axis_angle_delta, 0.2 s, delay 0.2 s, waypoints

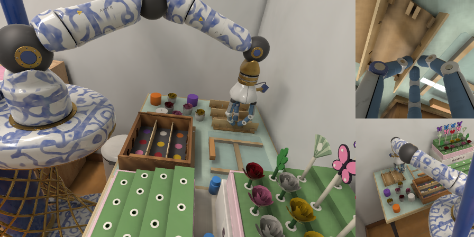R 624 187 843, 0 0 -100, 2 -100 0, 9, tips 0 -12 147, 11 7 147, -11 6 147. Base. Camera 441 -452 1247, -3 83 -55, 99 9 8

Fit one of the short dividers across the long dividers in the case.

position: 0.0 0.0 -0.4; rotation: 0.35 -0.93 0.11 0.1; gripper: 0.0; thumb: 0.0 0.3 0.0; index: -0.5 -0.3 0.0; middle: 0.6 -0.3 0.0
base: 0.0 0.0 0.0
